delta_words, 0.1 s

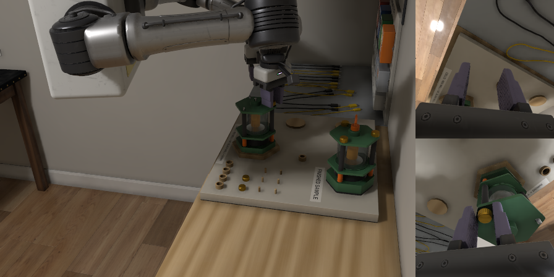R 150 542 1188, 0 100 0, -81 0 -58, 25. L 142 575 1464, 0 100 0, 100 0 8, 42. Base. Camera 728, -3 48 88, 100 6 0

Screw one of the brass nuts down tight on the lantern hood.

R near 1 ccw 30 L right 0 B500500500
